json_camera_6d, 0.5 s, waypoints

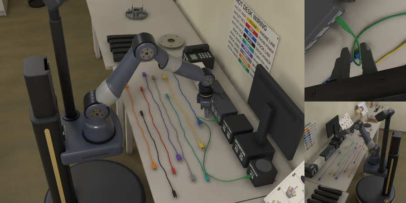R 271 60 1797, 12 77 63, -20 64 -74, 20. Base. Camera 1280, 2 -76 -65
{"arm": {"position": [0.271, 0.060, 1.797], "rotation": [0.972, 0.035, -0.231, -0.199, 0.638, -0.744], "gripper": 0.020}, "base": [0.000, 0.000, 0.000]}

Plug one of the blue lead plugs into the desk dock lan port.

{"arm": {"position": [0.251, 0.052, 1.806], "rotation": [0.680, 0.289, -0.674, -0.719, 0.446, -0.534], "gripper": 0.020}, "base": [0.000, 0.000, 0.000]}
